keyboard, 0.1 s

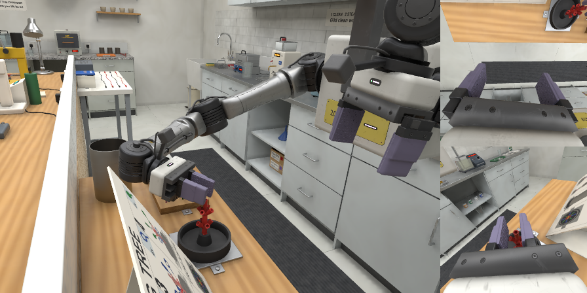R -20 316 547, 90 17 -40, -41 -1 -91, 24. L 203 147 383, -17 99 0, -24 -4 97, 94. Camera 1306, 1 37 93, 100 -4 0

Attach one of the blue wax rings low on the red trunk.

R> a1 r7 w9 i1 e3 j2
